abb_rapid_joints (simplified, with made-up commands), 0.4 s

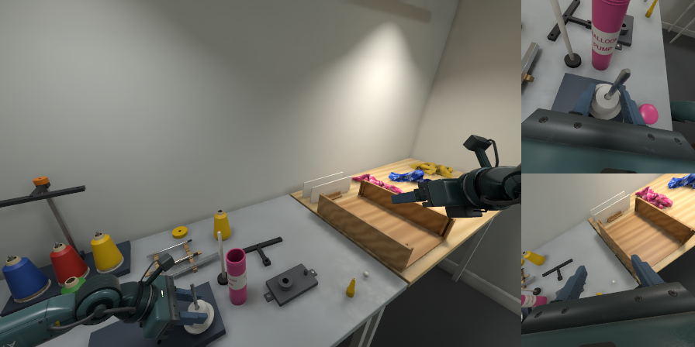R joints 15 74 10 123 -118 74 30, 485 -401 317, 79 0 -61, -1 -100 0, 80. L joints 50 59 -73 115 -101 38 -19, 434 112 75, 29 -67 -68, -92 -40 1, 45. Torso joints 397. Base. Head -5 24. Camera 121 -8 559, 91 -8 -41, -9 -100 0
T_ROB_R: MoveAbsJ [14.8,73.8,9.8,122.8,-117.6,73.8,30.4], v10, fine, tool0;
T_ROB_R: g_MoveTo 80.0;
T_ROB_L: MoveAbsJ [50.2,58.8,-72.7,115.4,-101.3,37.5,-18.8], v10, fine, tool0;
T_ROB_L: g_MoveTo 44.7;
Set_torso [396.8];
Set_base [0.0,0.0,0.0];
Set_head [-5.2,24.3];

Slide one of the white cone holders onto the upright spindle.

T_ROB_R: MoveAbsJ [14.8,73.7,9.7,122.8,-117.6,73.8,30.4], v10, fine, tool0;
T_ROB_L: MoveAbsJ [48.9,58.2,-73.2,114.0,-101.7,36.3,-20.0], v40, fine, tool0;
T_ROB_L: g_MoveTo 34.7;
